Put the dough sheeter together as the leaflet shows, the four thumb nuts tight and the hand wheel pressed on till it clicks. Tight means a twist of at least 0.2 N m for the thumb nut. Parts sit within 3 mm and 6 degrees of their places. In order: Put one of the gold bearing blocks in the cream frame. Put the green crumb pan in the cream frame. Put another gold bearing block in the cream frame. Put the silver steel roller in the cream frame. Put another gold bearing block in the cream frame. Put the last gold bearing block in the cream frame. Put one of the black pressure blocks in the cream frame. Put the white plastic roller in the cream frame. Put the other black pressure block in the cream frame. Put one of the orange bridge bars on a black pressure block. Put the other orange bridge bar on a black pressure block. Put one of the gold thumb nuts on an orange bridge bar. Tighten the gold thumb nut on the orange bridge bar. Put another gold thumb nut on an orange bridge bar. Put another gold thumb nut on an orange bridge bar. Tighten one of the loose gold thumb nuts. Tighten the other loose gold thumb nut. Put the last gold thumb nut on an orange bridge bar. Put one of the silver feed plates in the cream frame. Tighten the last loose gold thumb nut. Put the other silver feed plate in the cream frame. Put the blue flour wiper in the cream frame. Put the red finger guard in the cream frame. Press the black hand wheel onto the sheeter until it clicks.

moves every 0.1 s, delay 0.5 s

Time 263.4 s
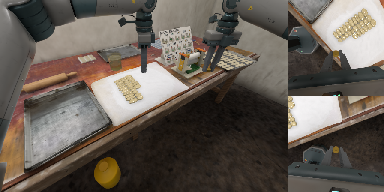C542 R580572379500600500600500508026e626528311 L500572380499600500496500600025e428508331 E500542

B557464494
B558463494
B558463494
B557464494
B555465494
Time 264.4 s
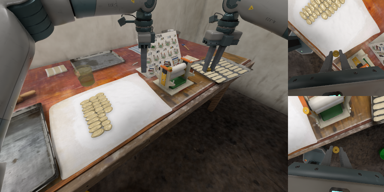C542 R580573379499600500600501508026e626528310 L499572380499600500496500600025e427507329 E500542

B530481496
B524484497
B518489498
B512493499
hold
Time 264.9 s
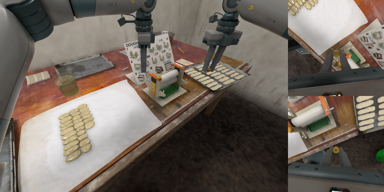C542 R579573379499600500600501509026e626528310 L499572380499600500496500600025e427507329 E500542

hold
hold
hold
hold
hold
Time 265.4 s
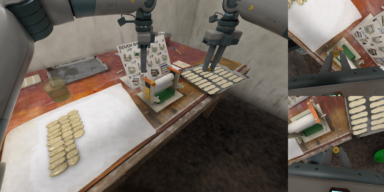C542 R579573379499600500600501508026e627528311 L499572380499600500496500600025e428507331 E500542

hold
hold
hold
hold
hold
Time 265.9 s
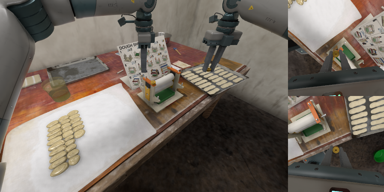C542 R580572379500600500600500508026e628528312 L499572380499600500496500600025e429507332 E500542

L502509505
L504518511
L506526516
L507527517501500499500
L505520512
hold
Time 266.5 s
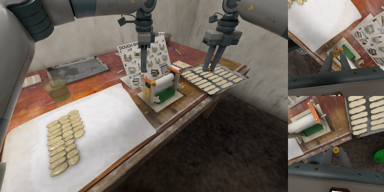C542 R580572379500600500600500509026e628528312 L499572380499600500496500600025e429507332 E500542

L499503500
hold
hold
hold
L500500499
